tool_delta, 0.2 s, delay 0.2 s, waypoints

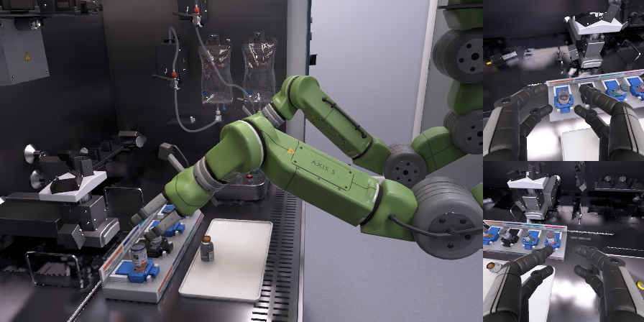R -53 331 937, -76 65 1, 2 0 100, 30, tips 18 -23 147, 18 23 147, -18 25 146, -18 -25 146. L -176 344 634, -73 65 23, 32 2 95, 48, tips 18 31 146, 18 -32 147, -18 -25 146, -18 26 146. Base. Camera 1401, -1 34 94, 100 3 0

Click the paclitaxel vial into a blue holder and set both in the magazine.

R500499500500500500499t500500500i500500500m500500500r500500499 L464492437500499499499t500500500i500500500m500494501r500505501 B500500500
